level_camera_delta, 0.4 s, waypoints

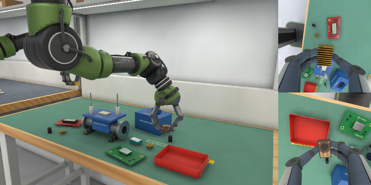R 100 281 728, 0 100 1, -96 0 28, 27, tips 0 -22 145, 12 22 146, -12 22 147. L -316 156 995, 0 100 0, 38 0 93, 33, tips 0 26 145, 12 -24 146, -12 -24 146. Base. Camera 404, 0 21 98, 100 0 0

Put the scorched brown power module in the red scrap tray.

R554543454500532500485t500514495i500489497m500487496 L500500500500500500485t500487496i500512497m500512497 B500500500
